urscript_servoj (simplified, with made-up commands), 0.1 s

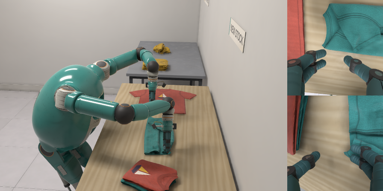R joints 107 40 -80 80 -106 102 141, 576 -147 50, 9 -42 -90, -19 88 -43, 60, tips 0 -39 145, 12 38 146, -12 38 146. L joints 102 83 -67 125 -79 90 -10, 410 231 131, -1 1 -100, 22 -98 -1, 34, tips 0 26 145, 12 -25 146, -12 -26 147. Torso joints 407. Base. Camera 791 -1546 945, -22 89 -39, 97 24 1
right: servoj([1.8614, 0.6953, -1.3986, 1.4012, -1.8439, 1.7785, 2.4531])
right: rq_move(134)
right: set_thumb([0.000, -0.039, 0.145])
right: set_index([0.012, 0.038, 0.146])
right: set_middle([-0.012, 0.038, 0.146])
left: servoj([1.7869, 1.4411, -1.1671, 2.1872, -1.3786, 1.5682, -0.1763])
left: rq_move(186)
left: set_thumb([0.000, 0.026, 0.145])
left: set_index([0.012, -0.025, 0.146])
left: set_middle([-0.012, -0.026, 0.147])
set_torso([0.407])
set_base([0.000, 0.000, 0.0000])

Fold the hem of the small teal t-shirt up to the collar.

right: servoj([1.8523, 0.7256, -1.3941, 1.4712, -1.8369, 1.7911, 2.4910])
left: set_index([0.012, -0.026, 0.146])
left: set_middle([-0.012, -0.025, 0.147])
